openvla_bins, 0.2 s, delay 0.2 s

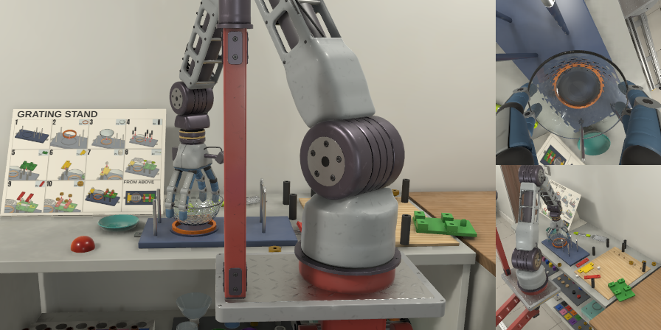R -127 94 1234, 0 98 22, -45 20 -87, 126, tips 19 -72 146, 18 71 147, -18 69 147, -18 -71 146. Base. Camera 1281, 0 -97 -22

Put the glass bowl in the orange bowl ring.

128 135 130 128 129 127 227 128 128 128 128 128 128 128 128 128 128 128 128 128 128 128
